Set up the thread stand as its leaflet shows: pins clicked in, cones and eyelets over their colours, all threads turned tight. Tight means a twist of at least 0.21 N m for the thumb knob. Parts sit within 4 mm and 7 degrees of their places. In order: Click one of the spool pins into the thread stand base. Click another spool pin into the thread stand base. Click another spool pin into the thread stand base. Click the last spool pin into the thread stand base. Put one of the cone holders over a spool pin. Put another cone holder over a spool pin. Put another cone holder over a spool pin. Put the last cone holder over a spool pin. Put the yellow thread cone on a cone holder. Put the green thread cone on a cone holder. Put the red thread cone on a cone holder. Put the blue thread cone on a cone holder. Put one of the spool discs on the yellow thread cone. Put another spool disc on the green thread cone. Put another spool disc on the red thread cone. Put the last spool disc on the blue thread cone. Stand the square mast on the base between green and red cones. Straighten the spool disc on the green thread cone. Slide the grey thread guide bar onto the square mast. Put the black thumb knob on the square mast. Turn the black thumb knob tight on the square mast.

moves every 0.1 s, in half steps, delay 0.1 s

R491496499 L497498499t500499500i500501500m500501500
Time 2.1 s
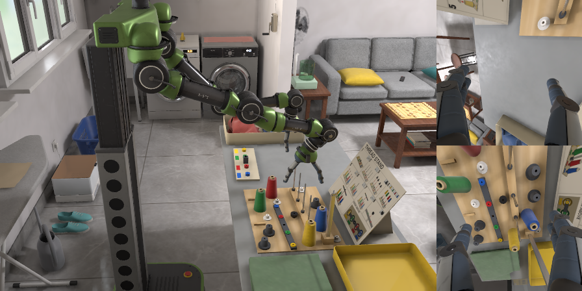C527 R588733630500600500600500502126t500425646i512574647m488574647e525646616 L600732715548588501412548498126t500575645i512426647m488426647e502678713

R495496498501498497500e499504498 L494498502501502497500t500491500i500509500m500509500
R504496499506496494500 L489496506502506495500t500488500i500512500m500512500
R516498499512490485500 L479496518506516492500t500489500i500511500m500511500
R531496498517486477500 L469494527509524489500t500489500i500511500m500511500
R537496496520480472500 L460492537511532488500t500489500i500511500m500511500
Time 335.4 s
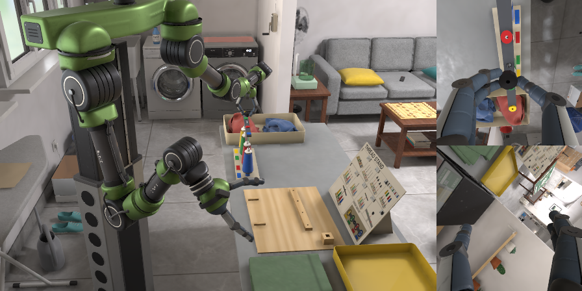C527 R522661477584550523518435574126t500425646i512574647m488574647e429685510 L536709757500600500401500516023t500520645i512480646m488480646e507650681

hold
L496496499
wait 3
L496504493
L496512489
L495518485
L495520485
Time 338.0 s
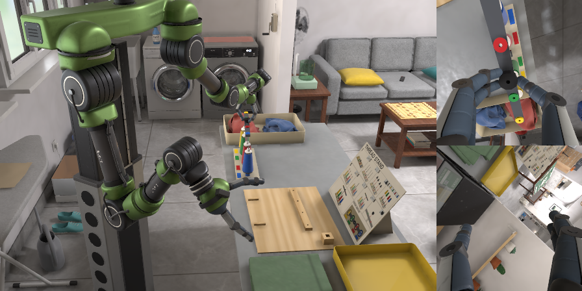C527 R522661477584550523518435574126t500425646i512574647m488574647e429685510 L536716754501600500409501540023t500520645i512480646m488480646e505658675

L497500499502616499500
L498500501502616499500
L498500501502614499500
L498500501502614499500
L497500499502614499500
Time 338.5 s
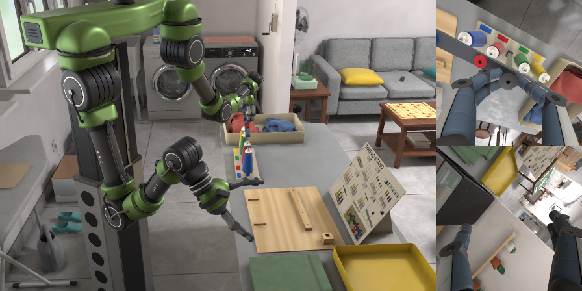C527 R521661477584550523518435574126t500425646i512574647m488574647e429685510 L537716754500600499470501595023t500520645i512480646m488480646e497669665

L497500499502594499500
L498500501502558499500
hold
hold
hold
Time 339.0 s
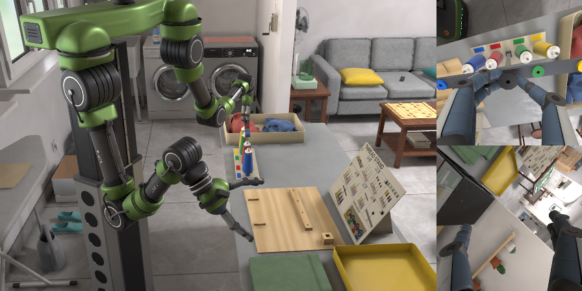C527 R521661477584550523518435574126t500425646i512574647m488574647e429685510 L537717754499600500528500596023t500520645i512480646m488480646e492672662

hold
Lt500495498i500504499m500505498
L496500499499490498500t500500499i500501500m500501500
L495500498500454500500t500501500i500498500m500499500
L495500498500412500500t500502500i500497500m500498500
L496498499500382500500m500498500
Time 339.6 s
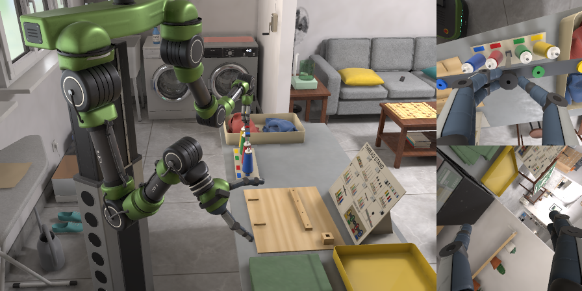C527 R522661477584550523518435574126t500425646i512574647m488574647e429685510 L536717754500600500522500598025t500522644i512480646m488479646e492672662

L496498499500370500500
L496496501500368500500
L496496499501368502500
L496496499501368502500t500501500
L496496499501368502500
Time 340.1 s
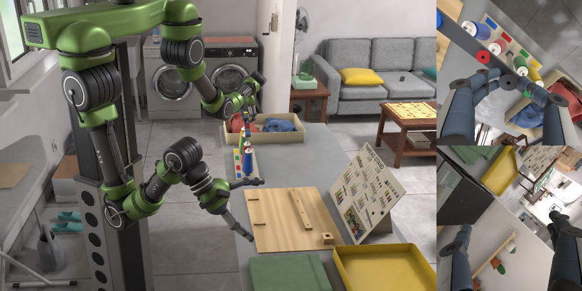C527 R522661477584550523518435574126t500425646i512574647m488574647e429685510 L536717754501600499435501576028t500523645i512477646m488477646e500665668

L496496499501368502500t500501501i500499501
L495496498501376502500t500501501m500499501
L495496498501412502500
L495496498t500501500i500499500
L495496498500486500500m500499500
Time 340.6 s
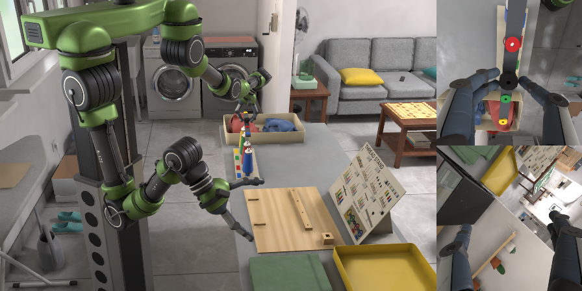C527 R522661477584550523518435574126t500425646i512574647m488574647e429685510 L536717754500600500400500494031t500525645i512476647m488476647e508648682

hold
hold
L497498499t500496500i500504500m500504500
L498498501499502498500t500495500i500505500m500505500
L498498501500504500500t500498500i500501500m500501500
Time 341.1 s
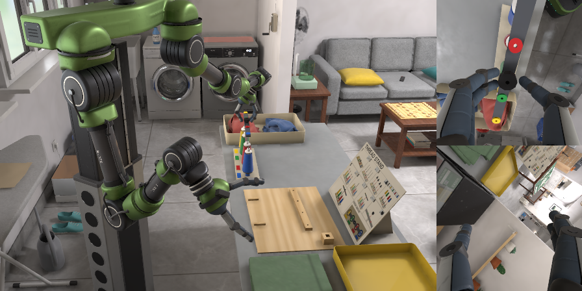C527 R522661477584550523518435574126t500425646i512574647m488574647e429685510 L536717754500600500401500488031t500525645i512476646m488476647e508647683

L497498499500512500500t500497499i500502499m500503499
L497498499500548500500t500493497i500505498m500506498
L497498499499588498500t500495498i500504499m500505499
L497498499500618500500
L497498499502628499500t500495499i500504499m500505499
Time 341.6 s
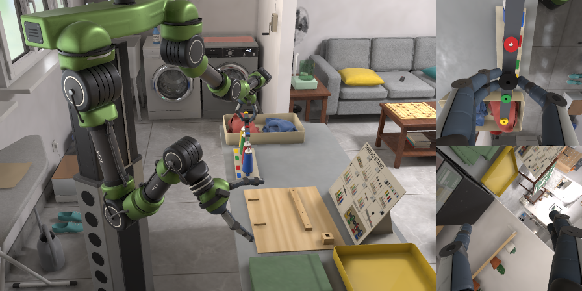C527 R522661477584550523518435574126t500425646i512574647m488574647e429685510 L536717754500600500401500512024t500521644i512480646m488479646e507652679

L496498499503630501500t500493498i500505499m500506498
L496498499502630499500t500492498i500506499m500507498
L496498499500630500500t500491497i500507498m500508497
L497498499500630500500t500490497
L498498501502630499500i500508497m500509497
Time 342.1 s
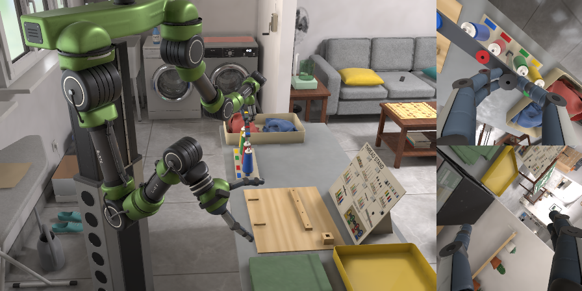C527 R522661477584550523518435574126t500425646i512574647m488574647e429685510 L536717754500600499453501588023t500520645i512480646m488480646e498668666

L498498501502624499500t500489496m500509497
L496496501504588499500
hold
Lt500493498i500505498m500506498
hold
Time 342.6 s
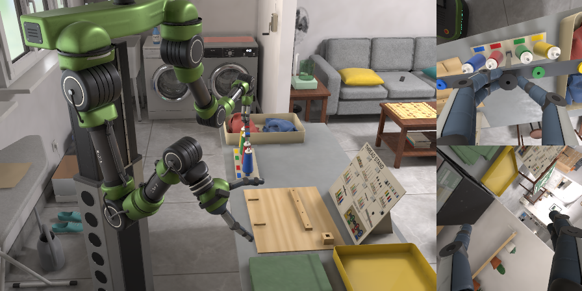C527 R521661477584550523518435574126t500425646i512574647m488574647e429685510 L536717754500600500528500596022t500520644i512481646m488480646e491673662

hold
Li500506499
hold
hold
L497496497
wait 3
Lt500495499i500504499m500505499
L496496499500492500500t500498500i500501500m500502500
L496496499500454500500t500501500i500499500m500499500
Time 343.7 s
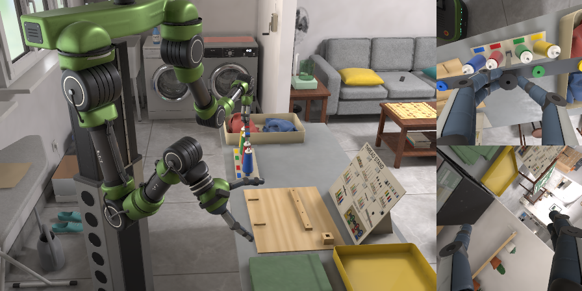C527 R522661477584550523518435574126t500425646i512574647m488574647e429685510 L536717754500600500528500596023t500521645i512480646m488480646e491673661

L496498499498412501500t500502500i500498500m500498500
L497498499500382500500i500497500m500498500
L497498499500372500500i500498500
L497498499503368501500
L496498499501368502500
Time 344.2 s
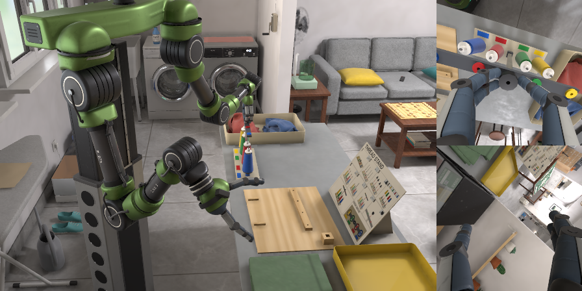C527 R522661477584550523518435574126t500425646i512574647m488574647e429685510 L536717754500600499469501595028t500523645i512478646m488477646e496669664

L496496499501368502500t500501500i500499500m500499500
L496496499500368500500
L496496499500368500500t500501500i500499500
L496496499500376500500t500501500i500499500m500499500
L495496498501412502500t500501500
